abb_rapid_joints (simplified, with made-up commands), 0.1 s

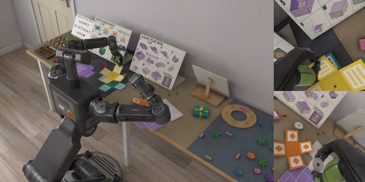R joints 112 64 -96 137 70 -81 76, 399 -206 145, 1 1 -100, 100 -1 1, 28, tips 15 26 124, 24 69 125, 6 68 125, -10 43 56, -22 42 51. L joints 99 40 -92 82 88 -86 49, 539 209 108, -42 -8 -90, -90 -10 42, 0, tips 23 -70 106, 25 -76 126, 7 -75 127, -10 -40 66, -22 -39 60. Torso joints 288. Base. Camera -671 -1135 1340, 56 53 -63, 68 -73 -1
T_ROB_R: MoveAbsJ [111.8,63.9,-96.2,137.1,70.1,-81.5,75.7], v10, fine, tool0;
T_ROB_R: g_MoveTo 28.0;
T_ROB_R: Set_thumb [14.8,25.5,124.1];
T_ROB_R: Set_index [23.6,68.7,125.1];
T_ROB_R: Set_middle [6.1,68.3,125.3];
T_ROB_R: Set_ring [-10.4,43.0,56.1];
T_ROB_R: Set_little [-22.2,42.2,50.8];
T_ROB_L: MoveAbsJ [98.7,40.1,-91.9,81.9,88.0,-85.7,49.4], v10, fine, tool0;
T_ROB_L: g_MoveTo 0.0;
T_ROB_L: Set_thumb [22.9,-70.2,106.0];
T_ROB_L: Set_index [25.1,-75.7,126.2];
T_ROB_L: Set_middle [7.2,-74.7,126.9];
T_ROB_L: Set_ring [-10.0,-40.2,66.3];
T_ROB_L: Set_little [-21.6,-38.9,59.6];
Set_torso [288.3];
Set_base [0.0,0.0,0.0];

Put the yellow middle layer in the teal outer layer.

T_ROB_R: g_MoveTo 12.4;
T_ROB_R: Set_thumb [15.8,34.6,122.1];
T_ROB_R: Set_index [22.9,63.6,124.0];
T_ROB_R: Set_middle [6.0,64.1,124.0];
T_ROB_R: Set_ring [-10.5,43.3,56.0];
T_ROB_R: Set_little [-21.8,42.2,50.7];
T_ROB_L: MoveAbsJ [97.9,39.9,-92.1,81.6,87.4,-84.9,49.3], v80, fine, tool0;
T_ROB_L: g_MoveTo 0.4;
T_ROB_L: Set_thumb [25.5,-82.9,93.2];
T_ROB_L: Set_index [23.6,-63.7,124.7];
T_ROB_L: Set_middle [6.0,-67.3,125.4];
T_ROB_L: Set_ring [-10.1,-40.5,66.5];
T_ROB_L: Set_little [-21.3,-39.0,59.7];
